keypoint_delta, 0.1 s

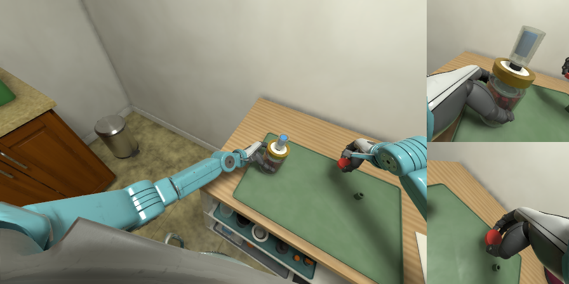R 431 492 292, 0 100 0, 49 0 87, 34, tips 16 23 124, 24 72 125, 5 72 125. L 229 580 361, 84 50 -21, -25 0 -97, 73, tips 15 -3 124, 21 -90 126, 4 -92 125. Base. Camera 642, 0 79 61, 100 0 0

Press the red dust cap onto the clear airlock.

R455475515509500513493500488t503531490i498483495m500484494 L500500500504500514496500485t502477499i499515500m500506500 B500500500
